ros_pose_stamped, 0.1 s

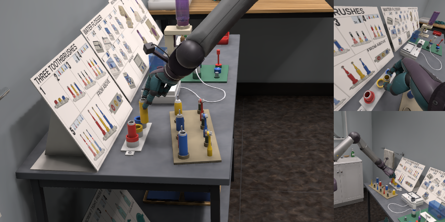R 705 -155 113, 51 2 -86, 3 -100 0, 10, tips 15 28 124, 16 61 125, 6 45 64, -10 42 56, -22 42 51. Base. Camera 817 1308 718, -11 -91 -40, -99 14 -5
pose: {position: {x: 0.7052, y: -0.1547, z: 0.1132}, orientation: {x: -0.965, y: -0.015, z: -0.263, w: 0.006}}
gripper: {position: 0.0098}
thumb: {thumb_x: 0.0149, thumb_y: 0.0282, thumb_z: 0.1241}
index: {index_x: 0.0159, index_y: 0.0615, index_z: 0.1254}
middle: {middle_x: 0.0064, middle_y: 0.0445, middle_z: 0.0635}
ring: {ring_x: -0.0099, ring_y: 0.0421, ring_z: 0.0562}
little: {little_x: -0.0220, little_y: 0.0418, little_z: 0.0510}
base: {forward: 0.0000, left: 0.0000, turn_left: 0.000}

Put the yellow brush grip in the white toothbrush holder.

pose: {position: {x: 0.7148, y: -0.1588, z: 0.1104}, orientation: {x: -0.963, y: -0.012, z: -0.268, w: 0.005}}
gripper: {position: 0.0000}
thumb: {thumb_x: 0.0159, thumb_y: 0.0397, thumb_z: 0.1212}
index: {index_x: 0.0172, index_y: 0.0507, index_z: 0.1221}
middle: {middle_x: 0.0064, middle_y: 0.0447, middle_z: 0.0632}
ring: {ring_x: -0.0100, ring_y: 0.0424, ring_z: 0.0557}
little: {little_x: -0.0217, little_y: 0.0419, little_z: 0.0506}
base: {forward: 0.0000, left: -0.0001, turn_left: 0.000}
